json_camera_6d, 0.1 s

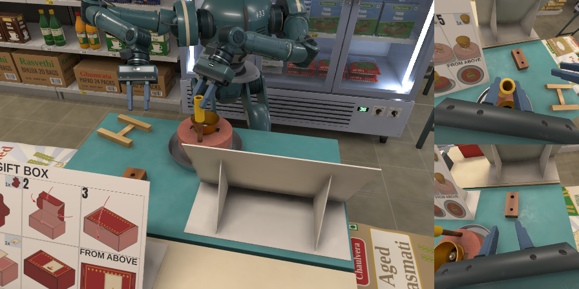R -235 -114 993, 1 100 -7, -100 1 -4, 36. L -53 -120 946, -46 89 1, -76 -40 52, 27. Base. Camera 722, 0 -79 -62
{"right": {"position": [-0.235, -0.114, 0.993], "rotation": [0.035, -0.071, -0.997, -0.999, 0.012, -0.036], "gripper": 0.036}, "left": {"position": [-0.053, -0.120, 0.946], "rotation": [-0.464, -0.226, -0.856, -0.759, -0.397, 0.516], "gripper": 0.027}, "base": [0.000, 0.000, 0.000]}

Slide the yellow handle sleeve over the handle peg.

{"right": {"position": [-0.235, -0.114, 0.993], "rotation": [0.035, -0.071, -0.997, -0.999, 0.012, -0.036], "gripper": 0.036}, "left": {"position": [-0.053, -0.116, 0.949], "rotation": [-0.465, -0.226, -0.856, -0.759, -0.397, 0.516], "gripper": 0.011}, "base": [0.000, 0.000, 0.000]}
